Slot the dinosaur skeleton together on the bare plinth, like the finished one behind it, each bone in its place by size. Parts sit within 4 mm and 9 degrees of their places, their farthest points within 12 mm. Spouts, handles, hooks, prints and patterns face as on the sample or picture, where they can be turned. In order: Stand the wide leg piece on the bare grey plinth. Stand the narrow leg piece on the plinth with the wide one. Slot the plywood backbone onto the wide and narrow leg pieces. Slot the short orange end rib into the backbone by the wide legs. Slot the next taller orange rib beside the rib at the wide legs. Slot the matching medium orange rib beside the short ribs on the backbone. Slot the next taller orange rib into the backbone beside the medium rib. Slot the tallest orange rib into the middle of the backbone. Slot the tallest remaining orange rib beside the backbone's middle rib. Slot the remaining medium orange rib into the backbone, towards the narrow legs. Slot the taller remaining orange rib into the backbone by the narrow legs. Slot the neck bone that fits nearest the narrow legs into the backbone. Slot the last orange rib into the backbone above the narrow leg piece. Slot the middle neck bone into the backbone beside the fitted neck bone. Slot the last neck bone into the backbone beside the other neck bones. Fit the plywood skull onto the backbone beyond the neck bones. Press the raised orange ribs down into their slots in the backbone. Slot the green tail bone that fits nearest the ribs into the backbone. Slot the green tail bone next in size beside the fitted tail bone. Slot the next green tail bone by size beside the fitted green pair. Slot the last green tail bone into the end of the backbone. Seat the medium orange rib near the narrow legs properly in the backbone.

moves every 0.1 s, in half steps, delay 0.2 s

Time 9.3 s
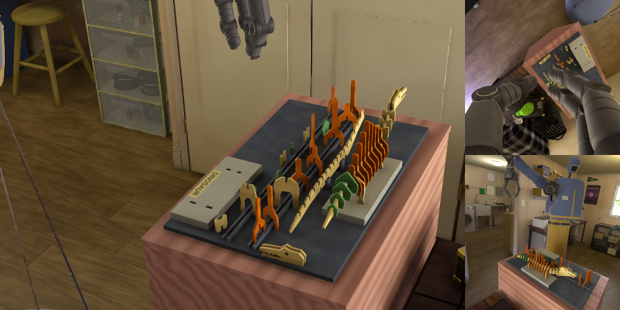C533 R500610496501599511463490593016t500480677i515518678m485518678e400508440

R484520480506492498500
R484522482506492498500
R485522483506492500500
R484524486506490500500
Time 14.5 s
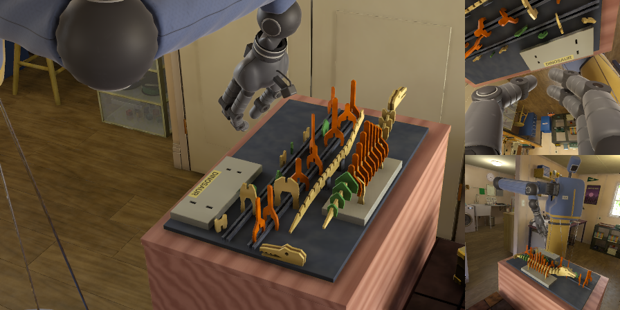C533 R499680569476592533421502438016t500480677i515518678m485518678e459583452

R507492510493484491500e524466525
R508490512493484491500e524462526
R507496509492484492500e521470523
R510490506492484492500e519466524
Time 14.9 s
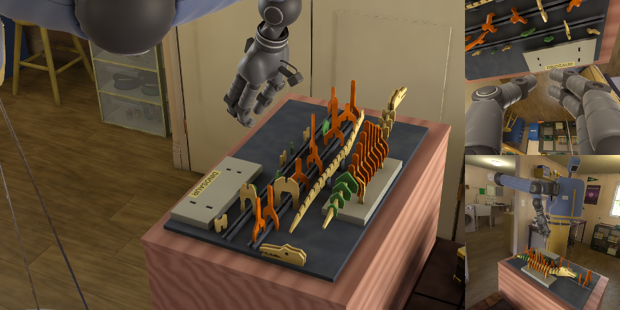C533 R502679571479594526430504429016t500480677i515518678m485518678e464574457

R509490502493486491500e515466523
R511490501494486493500e514464521
R510490499492488494500e514466521
R510490499492488492500e512468520
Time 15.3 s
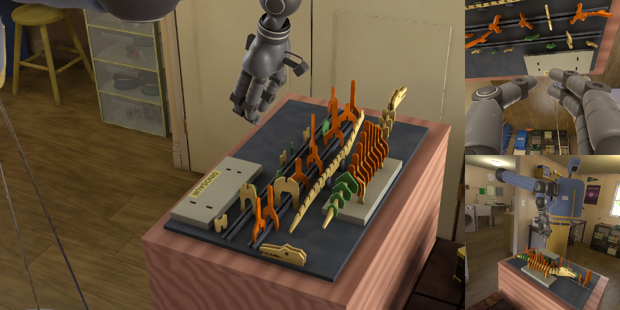C533 R505677571482596519439504421016t500480677i515518678m485518678e468566463

R510488497492488492500e513468523
R511488495492488494500e510468520
R511486495494490493500e508470521
R510488493492490494500e507472517
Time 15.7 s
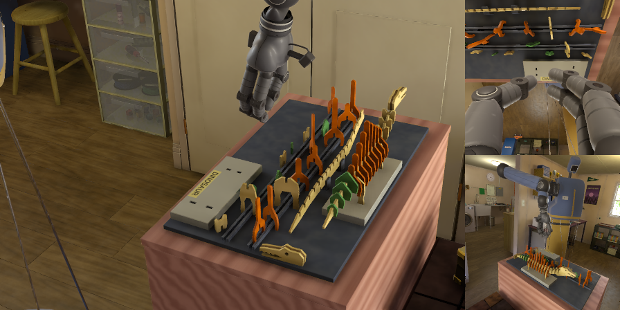C533 R508676570485598512446503416016t500480677i515518678m485518678e470558468

R510486493492490494500e505466517
R509486493494492493500e503468518
R508486492495492495500e502472514
R510486491493492496500e504476515
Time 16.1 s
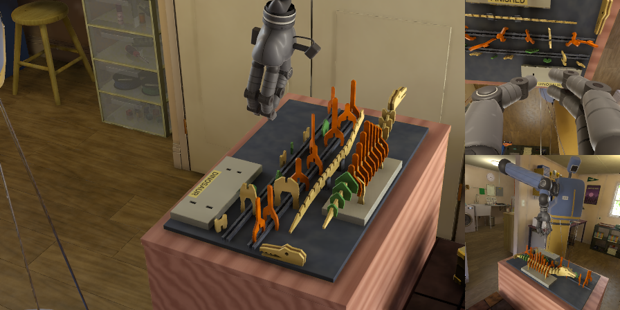C533 R511674568489599507452501412016t500480677i515518678m485518678e471551472

R510486491493492496500e504478515
R508486492495494495500e501478512
R508488492495494495500e501478512
R508488492495494495500e501480512
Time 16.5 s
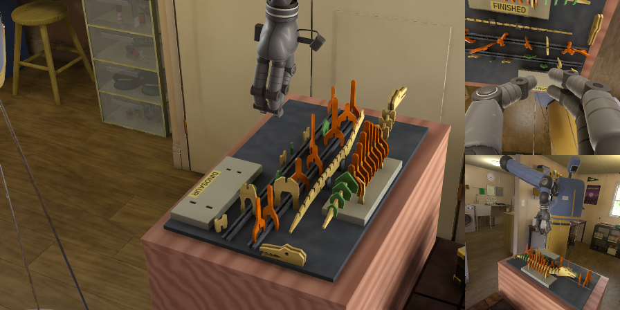C533 R513671565492600502457498410016t500480677i515518678m485518678e471545475

R506488492495496495500e501482510
R506486492495496497500e501484510
R504488493495496497500e501486510
R505490495495496497500e502492508
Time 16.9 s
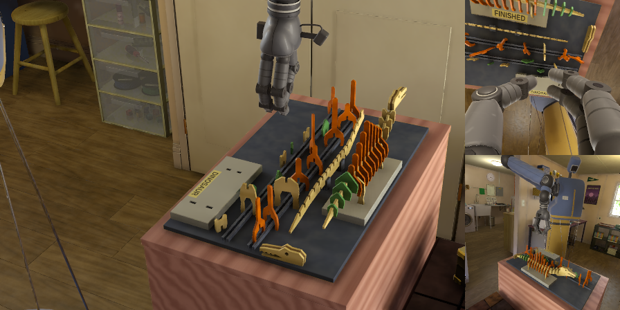C533 R516669563495600498461496408016t500480677i515518678m485518678e471540477

R505490495497496497500e500490506
R503490495497498497500
R501492496498498499500
R499492498498498499500
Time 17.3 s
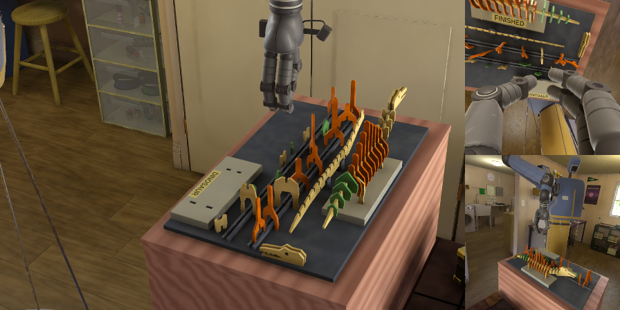C533 R517668561497600495463494407016t500480677i515518678m485518678e471537478

R499494498498498499500
R500494500e502494506
hold
hold
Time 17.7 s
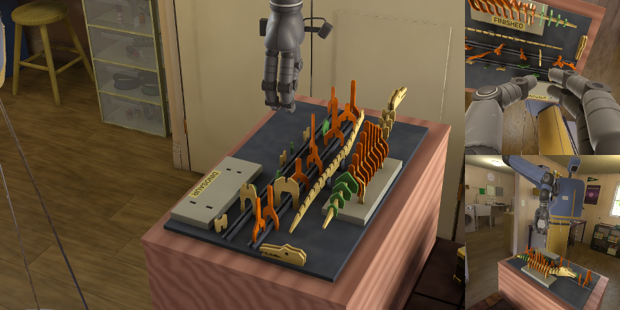C533 R518667560497600494464493407016t500480677i515518678m485518678e471535479

hold
hold
R496504501
R496512501
R496526501e511536495
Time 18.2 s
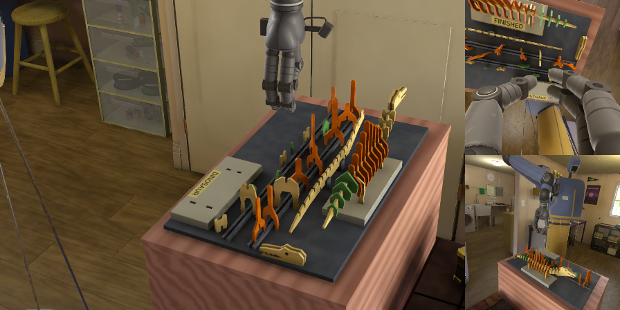C533 R518667560497600494464493407016t500480677i515518678m485518678e471535479

R498540501e514556490
R498558501e518558497
R496570501e520552505
R497576503e522548512
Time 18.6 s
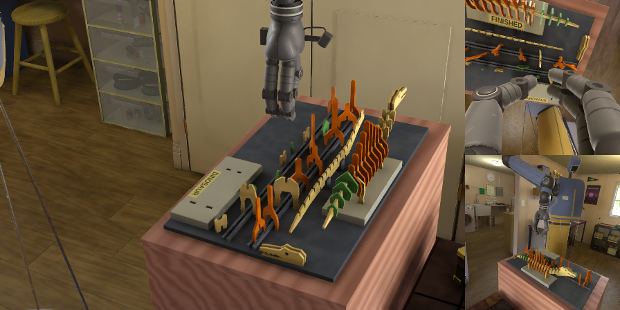C533 R518675560497600494464493407016t500480677i515518678m485518678e474544479

R496582501
R496580501e516570500
R496572501e513578496
R498562499499500498500e508570492
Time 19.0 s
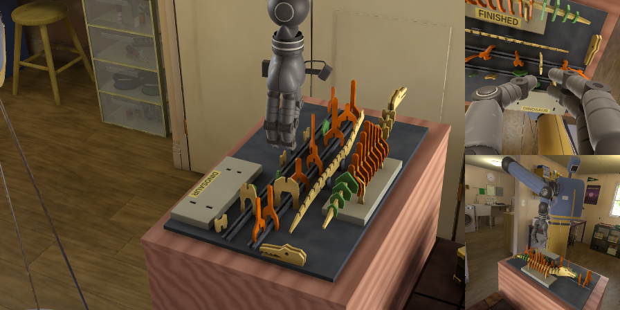C533 R518693560497600494464493407016t500480677i515518678m485518678e478556481

R498546501e503560489
R496530501e502544493
R496516501
hold
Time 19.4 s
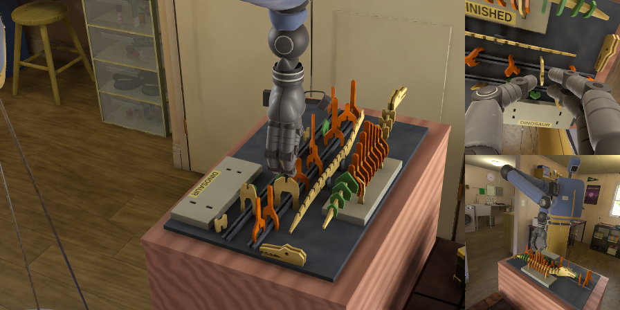C533 R518706560497600493464493407016t500480677i515518678m485518678e480568480

hold
hold
R498502501500498500500
R498506499500496500500
